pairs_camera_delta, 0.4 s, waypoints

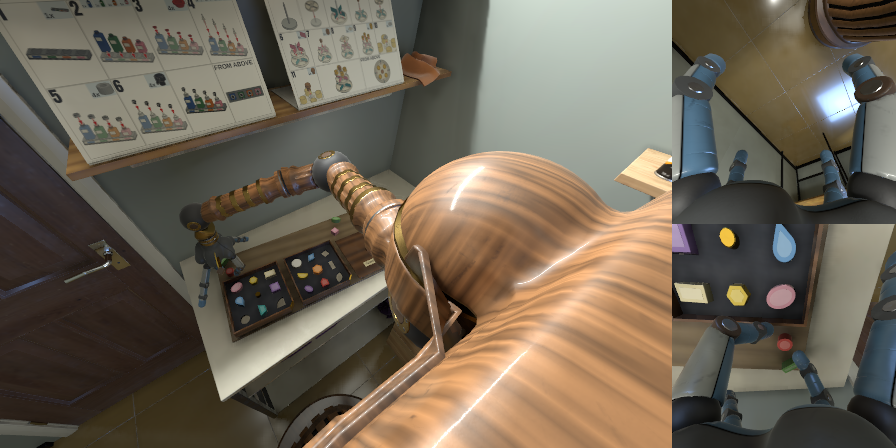R -405 171 902, 0 68 73, -97 -19 17, 47, tips 0 -34 179, 145 0 159, 0 32 178, -142 0 161. L -458 761 98, 0 68 73, 68 -53 50, 195, tips 0 110 179, 110 0 179, 0 -110 179, -110 0 179. Base. Head -47 47. Camera 855, 0 -68 -73

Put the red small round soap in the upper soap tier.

R: position x=-17 y=-8 z=+26 rotation rx=+0.0 ry=-3.0 rz=-3.4 grip=+1 thumb thumb_x=+0 thumb_y=+0 thumb_z=+0 index index_x=+1 index_y=+0 index_z=-1 middle middle_x=+0 middle_y=+1 middle_z=+0 ring ring_x=-2 ring_y=+0 ring_z=-3 | L: position x=+0 y=+0 z=+0 rotation rx=-0.1 ry=+0.0 rz=+0.0 | base forward=+0 left=+0 turn_left=+0.0 | head pan=+0.1 tilt=+0.0
